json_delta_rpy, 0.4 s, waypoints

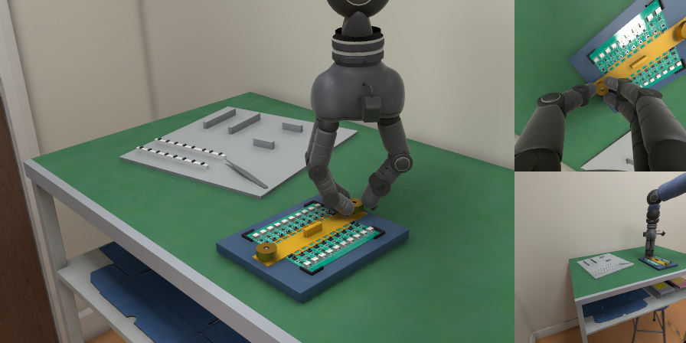R 839 -254 825, 1 0 -100, -87 50 -1, 11, tips 0 -17 176, 15 16 178, -15 17 178. Camera 390 -819 1189, 43 80 -41, 87 -50 -5

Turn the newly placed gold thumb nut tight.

{"arm": {"position": {"x": -1.3, "y": 0.6, "z": -0.3}, "rotation": {"roll": -0.1, "pitch": 0.2, "yaw": -47.2}, "grip": 0.00, "thumb": {"thumb_x": 0.0, "thumb_y": 6.9, "thumb_z": -2.7}, "index": {"index_x": 0.0, "index_y": -6.2, "index_z": -2.4}, "middle": {"middle_x": 0.0, "middle_y": -5.8, "middle_z": -1.9}}}
